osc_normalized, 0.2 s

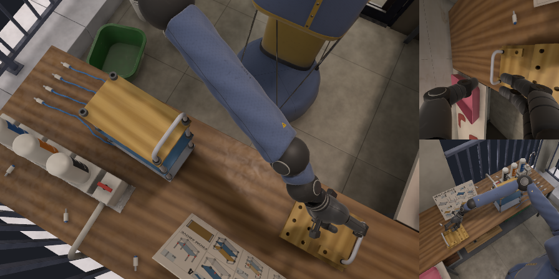R 793 414 189, 1 71 -70, -2 -70 -71, 44, tips 0 -34 176, 15 32 178, -15 32 178. Base. Camera 984 83 1112, -25 -14 -96, -47 88 0

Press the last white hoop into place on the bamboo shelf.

[0.005, 0.185, -0.214, 0.001, -0.004, 0.022, 0.42, 0.000, 0.000, 0.000, 0.000, 0.000, 0.000, 0.000, 0.000, 0.000, 0.000, 0.000, 0.000]
